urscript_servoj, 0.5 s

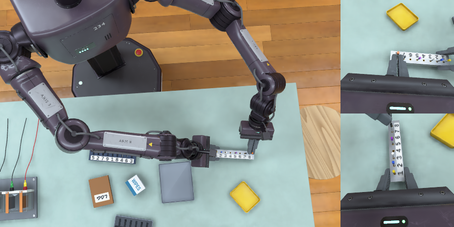R joints 81 -4 -109 55 -28 0 -86, 620 199 20, 35 56 -75, 85 -53 0, 30. L joints 38 45 -25 72 -59 -15 48, 673 314 51, 58 -37 -72, -53 -85 0, 2. Torso joints 732. Base. Camera 585 13 1332, -14 8 -99, 48 87 1
servoj([1.4178, -0.0684, -1.8957, 0.9638, -0.4970, -0.0045, -1.5000]) # right
rq_move(186) # right
servoj([0.6695, 0.7894, -0.4331, 1.2498, -1.0273, -0.2539, 0.8338]) # left
rq_move(250) # left
set_torso([0.732])
set_base([0.000, 0.000, 0.0000])

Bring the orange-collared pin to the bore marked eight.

servoj([1.4161, -0.0662, -1.8957, 0.9660, -0.4916, -0.0062, -1.5014]) # right
rq_move(252) # right
servoj([0.6566, 0.7848, -0.4345, 1.2384, -1.0058, -0.2433, 0.8154]) # left
rq_move(254) # left
set_base([0.000, 0.000, 0.0002])
